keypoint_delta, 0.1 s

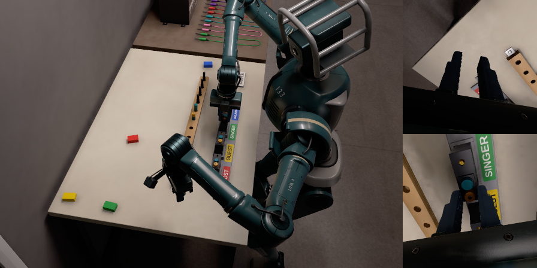R 98 1031 997, 0 100 0, 99 0 -17, 23. L -59 940 599, -1 100 0, -42 -1 91, 23. Base. Camera 1995, 1 75 66, 100 -1 0

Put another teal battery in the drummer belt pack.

R500494500495500501505500499
